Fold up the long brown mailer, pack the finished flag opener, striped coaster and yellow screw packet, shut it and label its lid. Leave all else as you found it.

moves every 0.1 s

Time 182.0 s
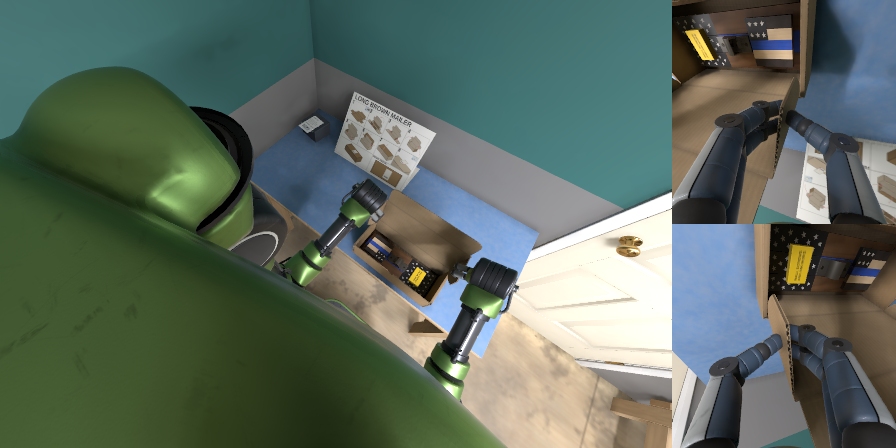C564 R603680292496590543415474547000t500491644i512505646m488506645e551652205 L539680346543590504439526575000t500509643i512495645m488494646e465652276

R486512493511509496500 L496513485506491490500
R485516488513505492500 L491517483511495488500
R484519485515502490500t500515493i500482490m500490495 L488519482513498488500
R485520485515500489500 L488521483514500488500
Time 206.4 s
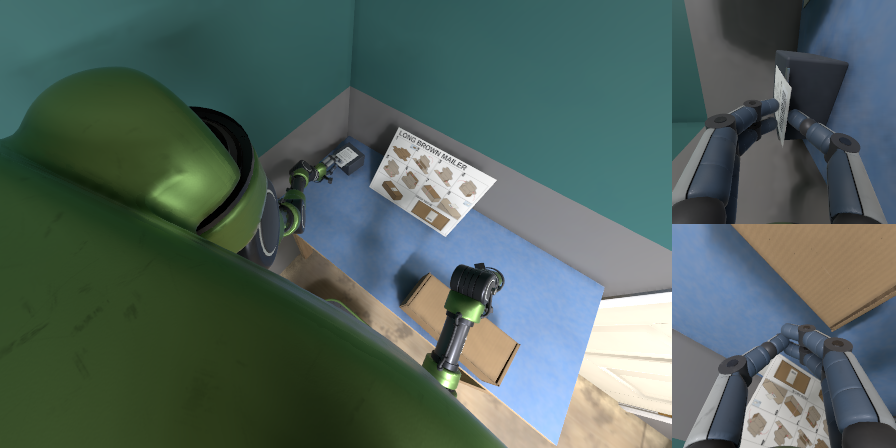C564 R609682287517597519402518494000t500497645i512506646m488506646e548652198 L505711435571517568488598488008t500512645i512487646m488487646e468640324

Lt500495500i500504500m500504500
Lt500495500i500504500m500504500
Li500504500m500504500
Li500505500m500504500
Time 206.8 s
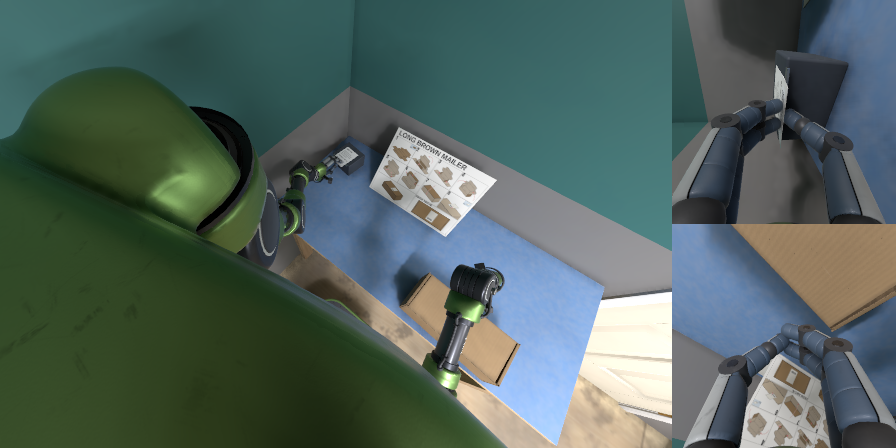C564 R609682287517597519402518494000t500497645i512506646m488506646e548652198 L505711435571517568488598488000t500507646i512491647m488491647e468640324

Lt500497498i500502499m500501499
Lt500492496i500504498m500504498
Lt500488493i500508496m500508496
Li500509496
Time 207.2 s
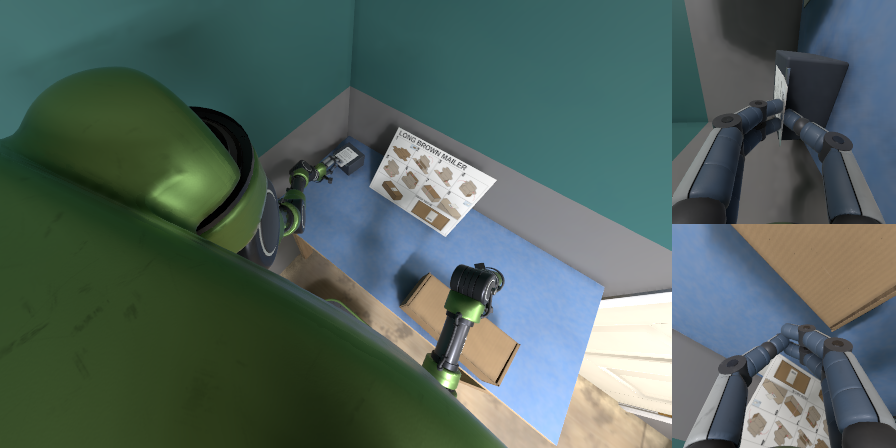C564 R609682287517597519402518494000t500497645i512506646m488506646e548652198 L505710435571517568488599488000t500505645i512492646m488491646e468640324

Lt500489495m500509496
Li500509496
hold
hold
hold
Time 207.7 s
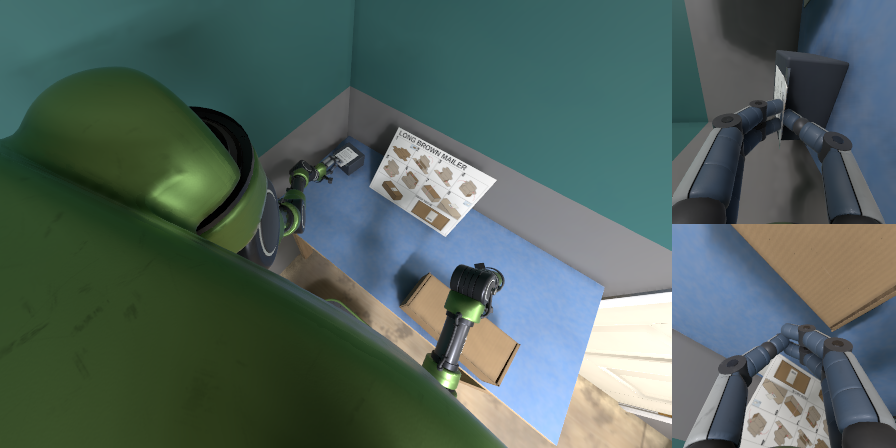C564 R609682287517597519402518494000t500497645i512506646m488506646e548652198 L505710435571517568488599488000t500505644i512492646m488492646e468640324

hold
L498494497
L496490496
L494483494
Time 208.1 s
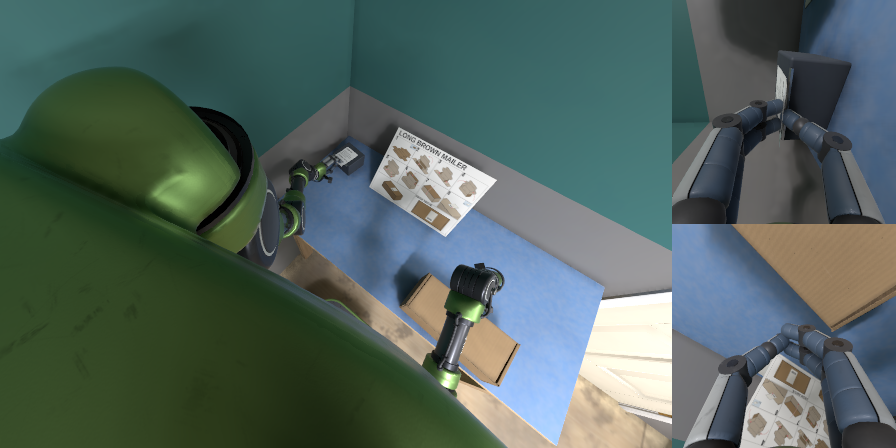C564 R609682287517597519402518493000t500497645i512506646m488506646e548652198 L504709435571517568488598488000t500504644i512492646m488492646e468641323

L491477492
L489470489
L487463487
L485456485
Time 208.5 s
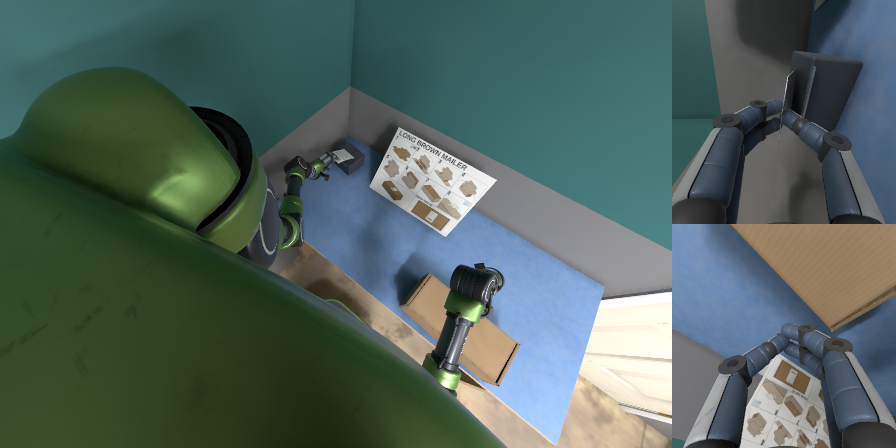C564 R609682287517597519402518494000t500497645i512506646m488506646e548652198 L501700432571518568487598488000t500504644i512492646m488492646e467645316

L486451482500500501500
L495453471495500504500
L508458458491499507500
L521468448490498508500
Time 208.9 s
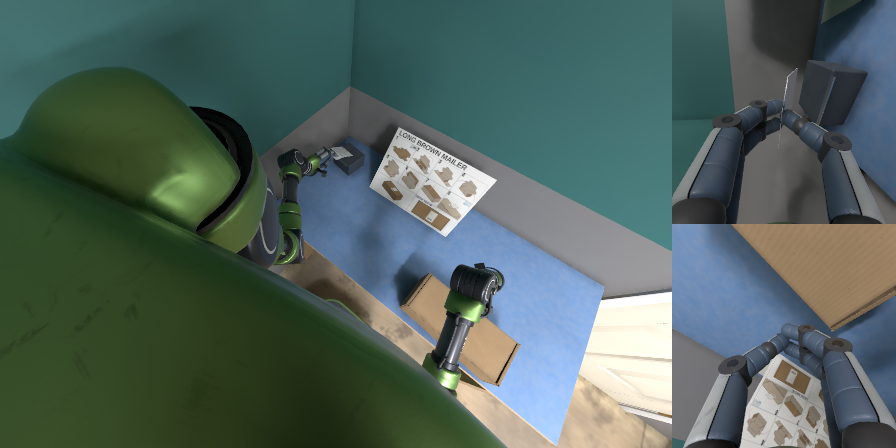C564 R610682287517597519402518494000t500497645i512506646m488506646e548652198 L500686423570525567483597482000t500504644i512492646m488492646e467649304

L530477442492497507500
L535484439495498505500
L537489438498498504500
L536491439500498503500
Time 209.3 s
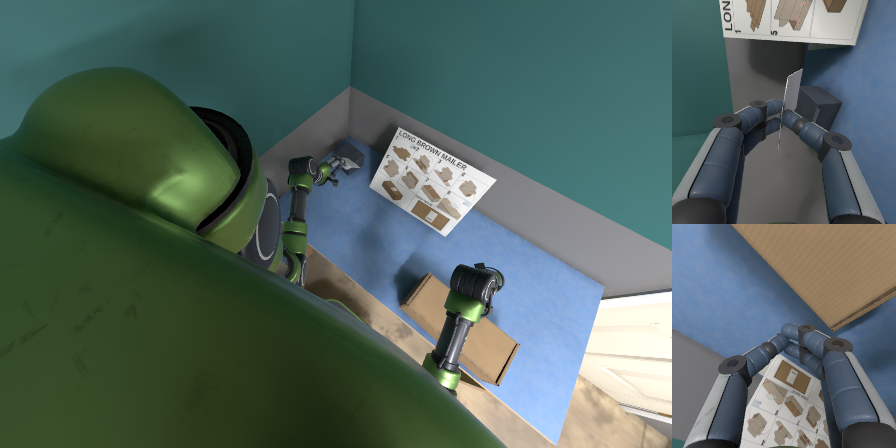C564 R609682287517597519402518494000t500497645i512506646m488506646e548652198 L510681405565534568477594476000t500504644i512492646m488492646e469652288

L536493438501498502500
L535494438502498501500
L535494438t500491495i500510495
L534495438503499499500
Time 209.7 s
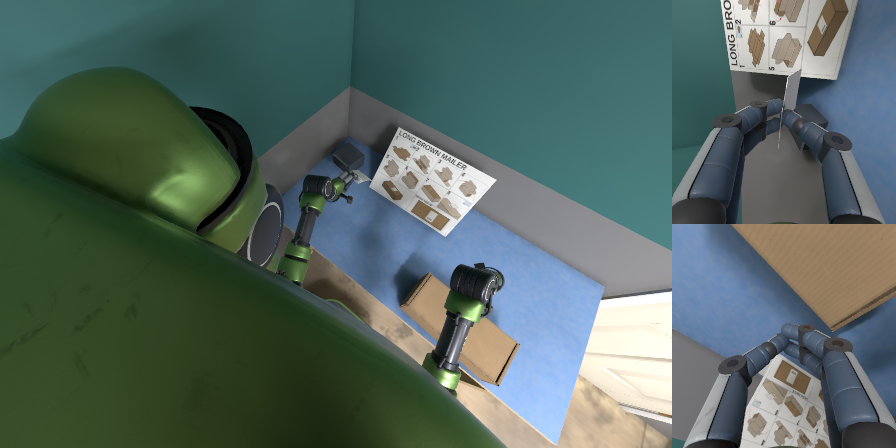C564 R609682287517597519402518494000t500497645i512506646m488506646e548652198 L521679385563534570476594476000t500504644i512492646m488492646e466652270

L534495438504499499500
L533496437504499498500
L533495437504499497500
L532496436504500495500
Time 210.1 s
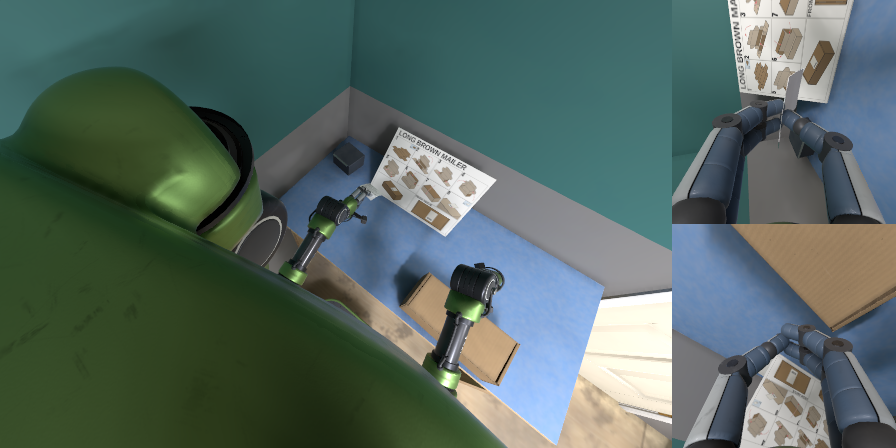C564 R609682287517597520402518494000t500497645i512506646m488506646e548652199 L532678366562530572478595480000t500505644i512492646m488492646e455649258

L532496437505500495500
L530496438505500494500
L528495442505500493500
L523495452504500493500
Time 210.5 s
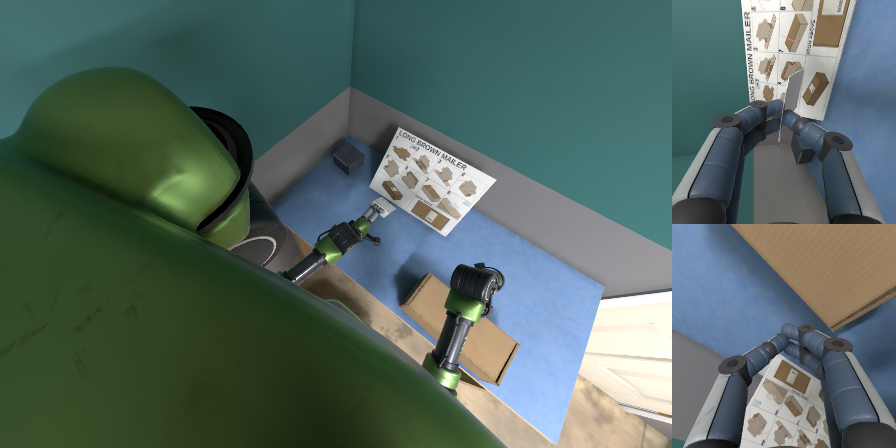C564 R610682287517597520402518494000t500497645i512506646m488506646e548652199 L542677347563522574484598485000t500505644i512492646m488492646e440645258

L518496463503501494500
L511498477
hold
hold
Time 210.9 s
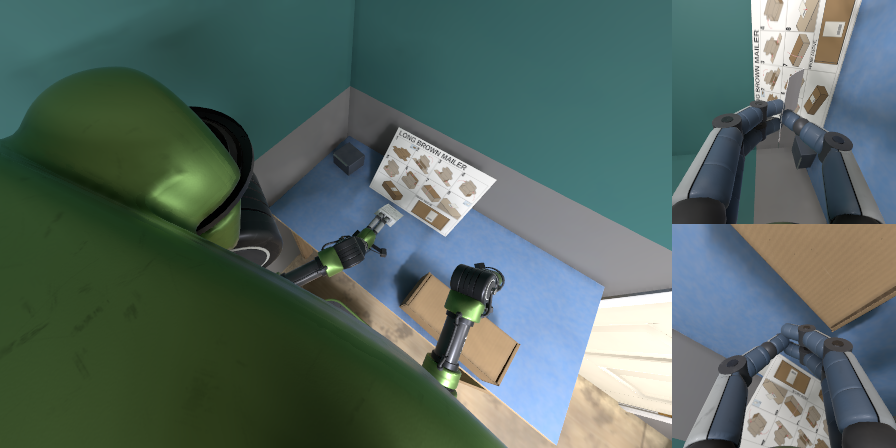C564 R610682287517597520402518494000t500497645i512506646m488506646e548652199 L545676339564518574488598487000t500505644i512492646m488492646e434644263

L500499498500500499500
hold
hold
hold
B500497500
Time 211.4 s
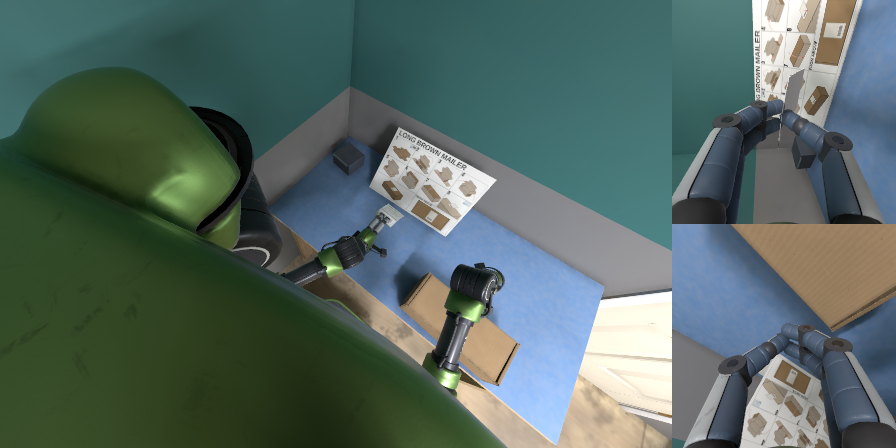C564 R610682287517597520402518494000t500497645i512506646m488506646e548652199 L545676339565518574489598487000t500505644i512492646m488492646e434644263

B498489500
B496477500
B494465500
B493454501
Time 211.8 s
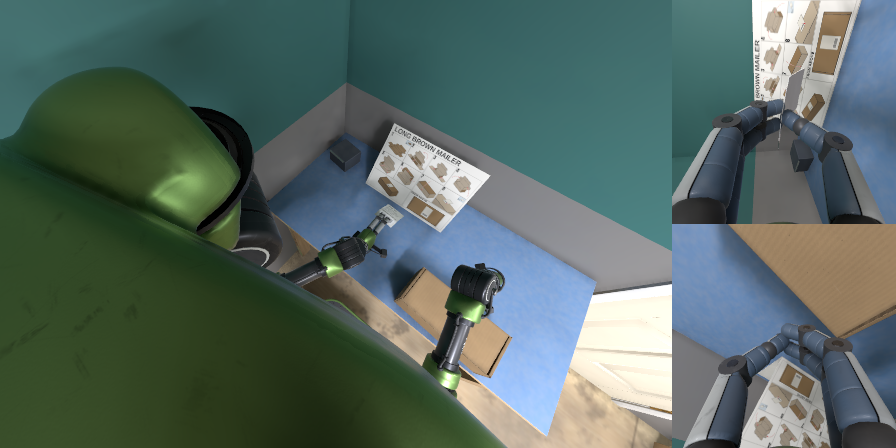C564 R611682286517597519402519493000t500497645i512506646m488506646e548652198 L546676338565518574489598486000t500505644i512492646m488492646e434644263

B492446501
B491440500
B490437500
Lt500491497m500510496 B490436501
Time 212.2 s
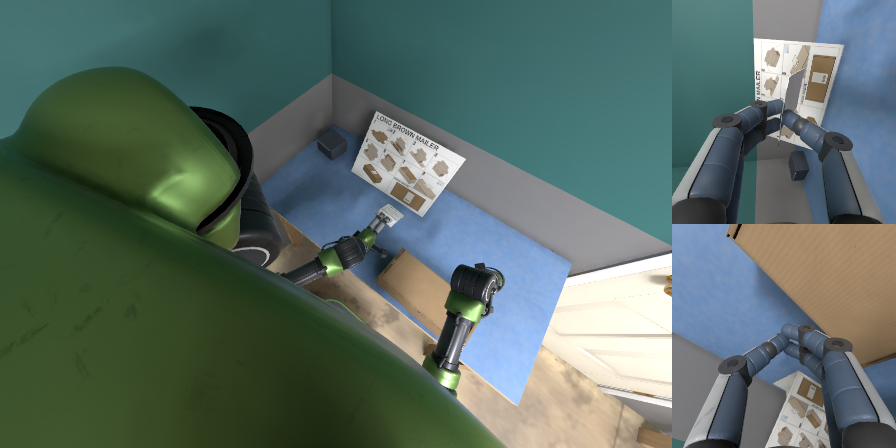C564 R609682287517597520402518494000t500497645i512506646m488506646e546652201 L545676339565518574489598487000t500505644i512492646m488492646e431644266

B490437501
B491441500
B492448500
B494458500
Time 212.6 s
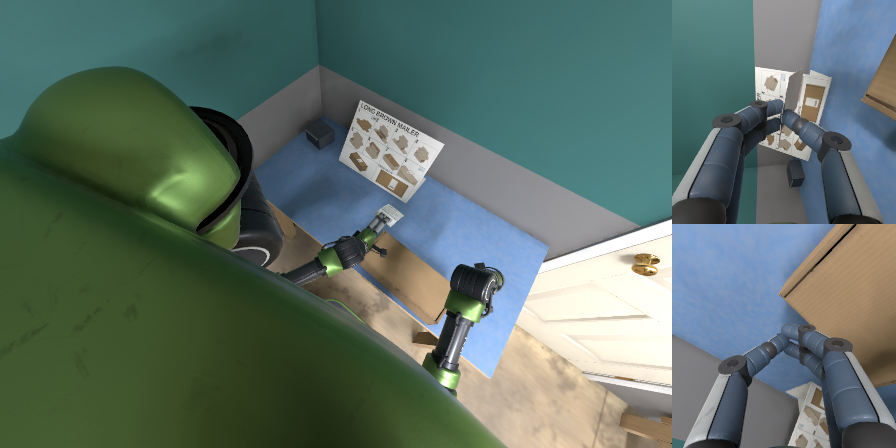C564 R609682288516597520402518494000t500497645i512506646m488506646e546652202 L545676340564517574488598487000t500505645i512492646m488492646e431644266

B495468500
B497480500
hold
hold
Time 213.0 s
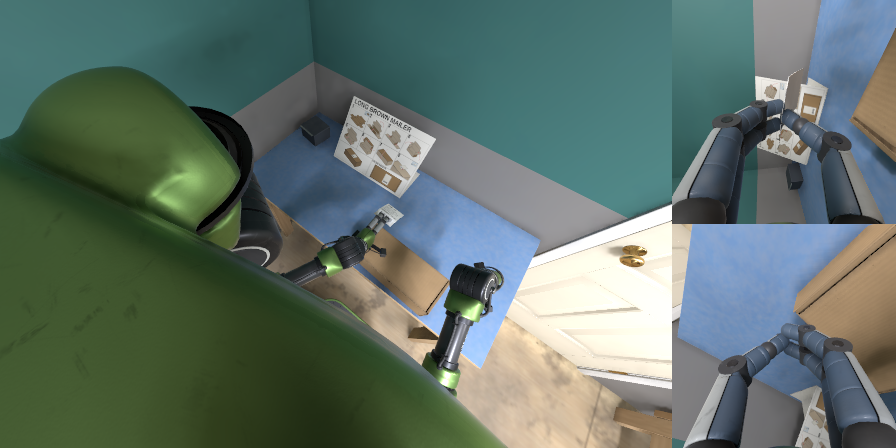C564 R609682288517597520402518493000t500497645i512506646m488506646e547652200 L545676340564517574489598487000t500505645i512492646m488492646e432644264

R497499502500500501500 L498500500 B500500500
R496501500501502506500 L503501489
R494503496502505512500 L510502474500500501500
R490506494504510521500 L516503454500500502500
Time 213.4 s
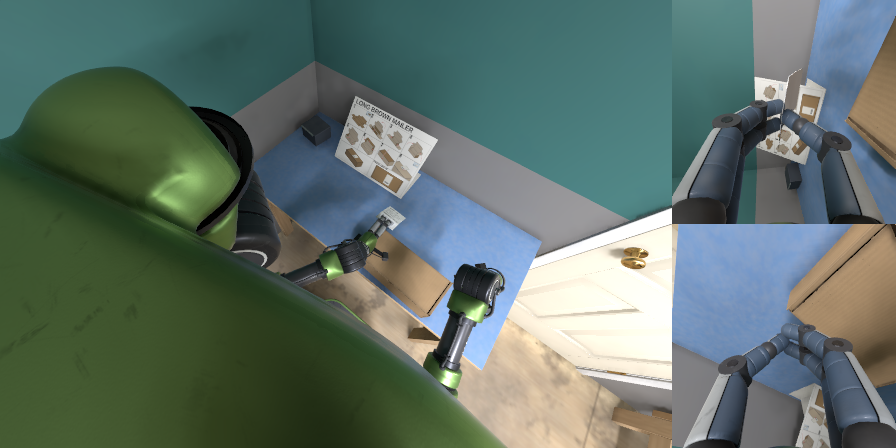C564 R608683287510597520401511497000t500497645i512506646m488506646e549652199 L547676335564518574488598486000t500505645i512492646m488492646e433644265

R485508494505513529500 L518504440499499502500
R480510495506515535500 L522505432
R479510496506515536500 L526507432
R482508497505512531500 L532512437501500499500
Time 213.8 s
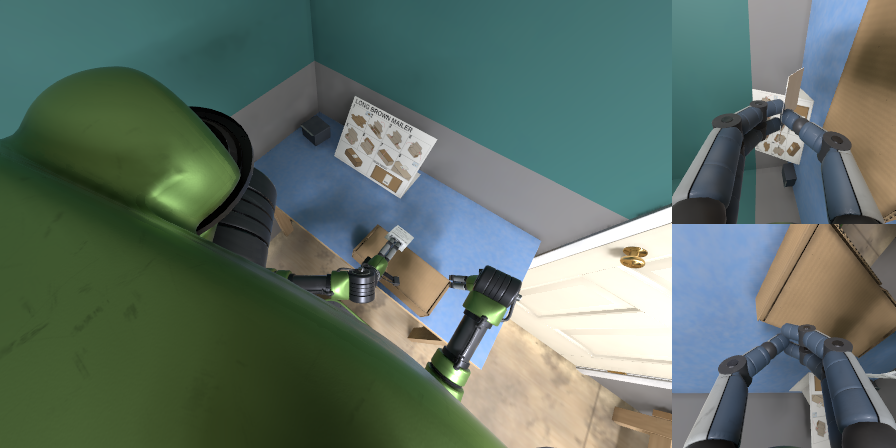C564 R602686286479594528404475512000t500497645i512506646m488506646e549652203 L554678314563519575487598486000t500505645i512492646m488492646e434646280

R487506497504509523500 L538515444501501499500
R492503497503506514500 L536517456501501499500
R496501497501503507500 L529514467
R498500498 L517510481500501499500
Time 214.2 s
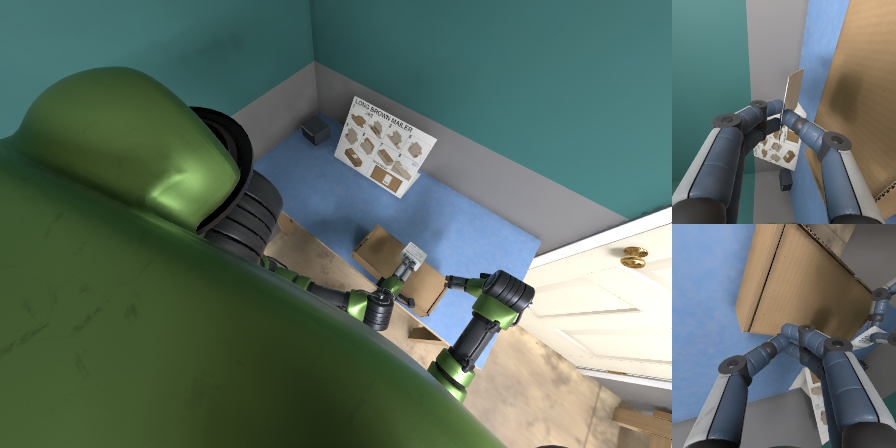C564 R598687286466588533410459517000t500497645i512506646m488506646e549652205 L564683301564518575488598487000t500505645i512492646m488492646e447650285

hold
hold
L499500499
L499500499
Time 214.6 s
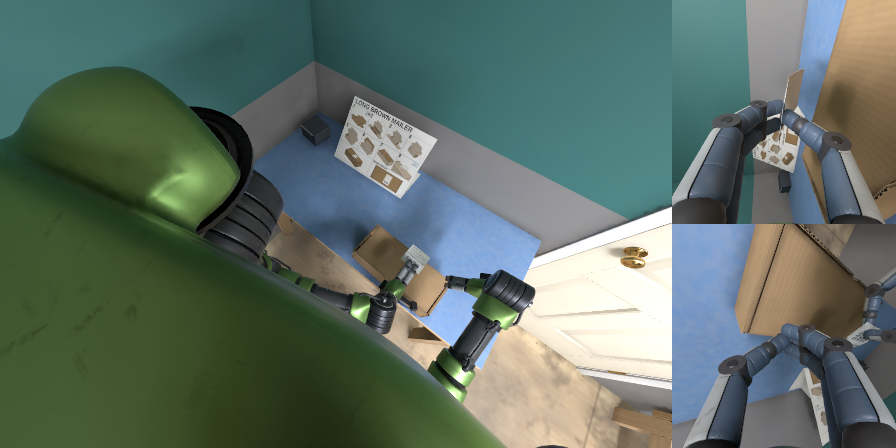C564 R598687285466588532410459517000t500497645i512506646m488506646e550652205 L566684299565517574489598487000t500505645i512492646m488492646e450650285

hold
R496500504 L498505498
R491501511 L496513498499500501500
R481503522 L493520496497500503500
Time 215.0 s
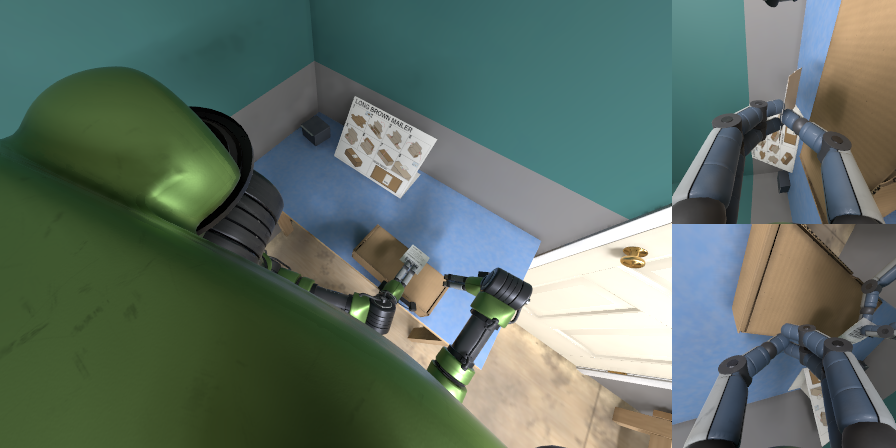C564 R597687287466588532410459517000t500497645i512506646m488506646e550652205 L565686299564518574488598486000t500505645i512492646m488492646e449650285

R472505533 L491522494494500505500
R463508541 L490521492491500508500
R458510546 L491519491488500510500
R459514544 L492517491485500513500
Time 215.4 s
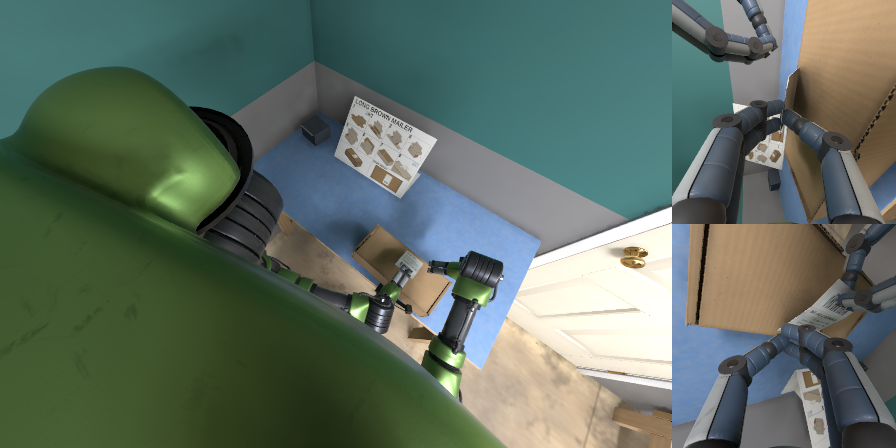C564 R586690300466589532410460517000t500497645i512506646m488506646e553652209 L562694297562531572480595477000t500505645i512492646m488492646e449650285

R463518538 L493514492483500515500
R472523528 L494510493484500513500
R480527518
R488528510
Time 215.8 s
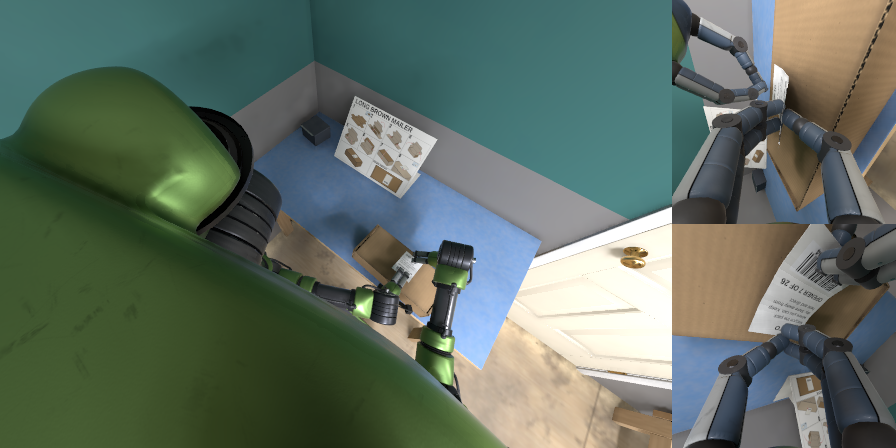C564 R578697310466589532410460517000t500497645i512506646m488506646e554652213 L561697295557549566468587463000t500505645i512492646m488492646e450650283

R494527504
R497522500 Lt500495498i500505498m500505498
R499514499 Lt500500499i500501500m500501500
Rt500503499i500495499m500496499 Lt500501500i500498500m500499500
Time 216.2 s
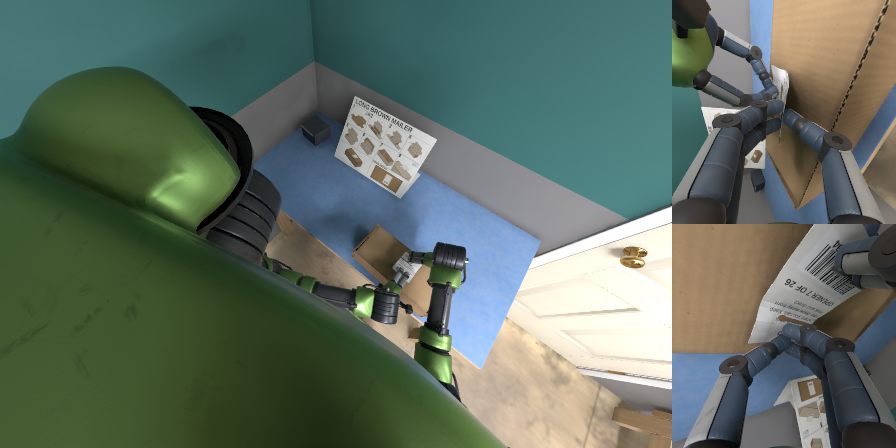C564 R577702311466588533410459517000t500499644i512507645m488507646e554652214 L561698295557550566468587462000t500506645i512492646m488491646e451651283

Rt500511494i500488496m500489495 Lt500503500i500497500m500497500
Rt500518488i500481492m500482491 Lt500503500i500495500m500496500
Lt500511500i500492500m500492500
Lt500516499i500490500m500490500
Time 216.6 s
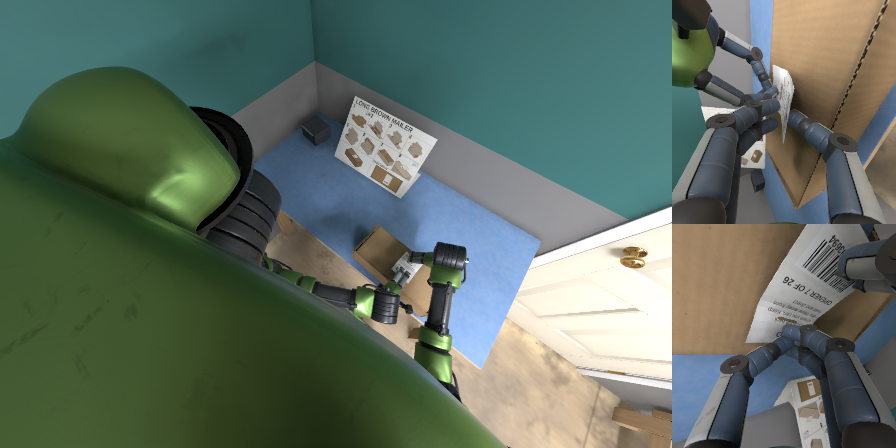C564 R577702311466588533410459517000t500502641i512506645m488504645e555652214 L561697295557550566468587462011t500514646i512486646m488486646e451651283

Lt500516499i500493500m500493500
Rt500515491 Lt500511499i500496501
hold
L499500498499500501500
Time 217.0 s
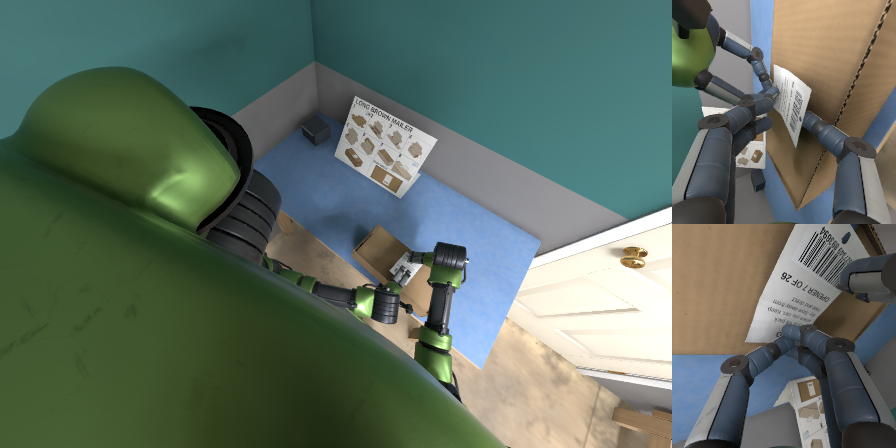C564 R577702311466588532411459517000t500503642i512506645m488504645e555652214 L561697295557549566468587462029t500526645i512480647m488480646e451651283

Rt500512492i500484494m500487493 L497500496t500501500
Rt500506496i500489497m500492496 L495500493498500502500t500500501
Rt500500499i500494499m500497499 L492500491t500499501
Rt500495502i500499501m500502501 L491499490t500498500
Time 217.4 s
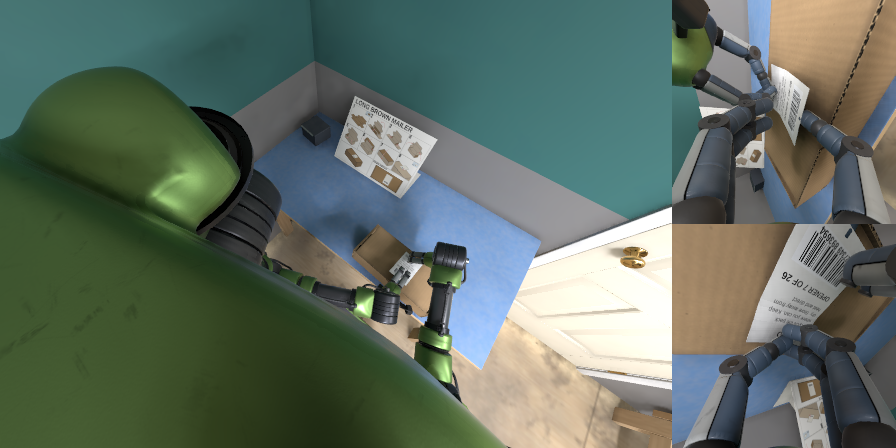C564 R577702311465588532411459517000t500500642i512507645m488504645e554652214 L560698294556551565467586461028t500525646i512480647m488480646e451651283

Rm500502501 L491499490t500498499
Rt500497501 L491499491t500498499
Rt500505497i500490498m500494497 L493499493t500498499
Rt500513492i500483494m500487493 Lt500497499
